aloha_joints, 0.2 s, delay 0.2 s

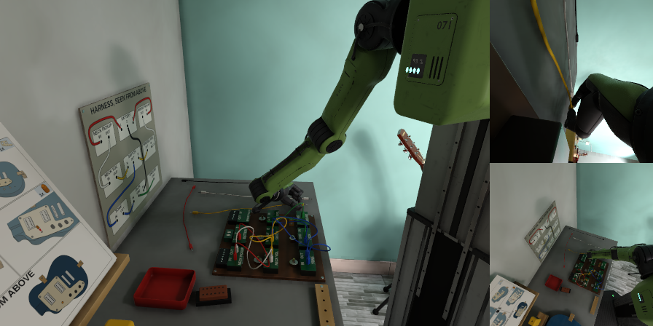R joints -4 30 45 -103 86, 54 -480 812, -75 33 -58, -47 -87 11, 0, tips 17 35 105, 19 55 108, 6 44 67, -10 40 59. Torso joints 884. Base. Camera 614 412 1412, -32 -87 -38, -94 35 -2
[-0.077, 0.519, 0.787, -1.800, 1.499, 0.00, 0.017, 0.035, 0.105, 0.019, 0.055, 0.108, 0.006, 0.044, 0.067, -0.010, 0.040, 0.059, 0.884, 0.000, 0.000, 0.000]

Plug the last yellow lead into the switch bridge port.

[-0.110, 0.547, 0.893, -1.951, 1.435, 0.00, 0.018, 0.035, 0.105, 0.020, 0.051, 0.106, 0.006, 0.044, 0.066, -0.010, 0.042, 0.059, 0.884, 0.000, 0.000, 0.000]
